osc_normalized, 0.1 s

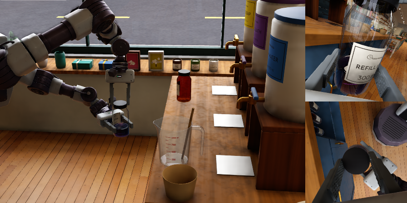R 516 -185 96, -22 -25 -94, -76 65 1, 53. L 513 -203 -3, -10 -99 0, -99 10 1, 67. Camera -244 -1384 719, 56 73 -40, 79 -62 -2

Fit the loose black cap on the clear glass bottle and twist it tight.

[0.000, 0.000, 0.000, 0.000, 0.000, 0.000, 0.15, 0.002, -0.001, 0.003, 0.000, 0.000, 0.000, -0.93]
